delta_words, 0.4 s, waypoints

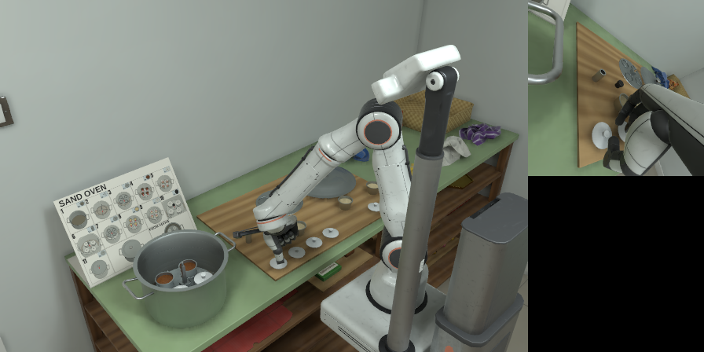R 30 1058 1259, 21 98 1, -2 0 100, 13, tips 24 42 155, 25 92 157, 9 62 105, -14 57 94, -30 55 85. Base. Camera 1110, -1 51 86, 100 2 0

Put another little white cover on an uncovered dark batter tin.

R down 33 near 1 tipaway 0 close 1t500500500i500500500m500500499r500500500l500500500 B500500500
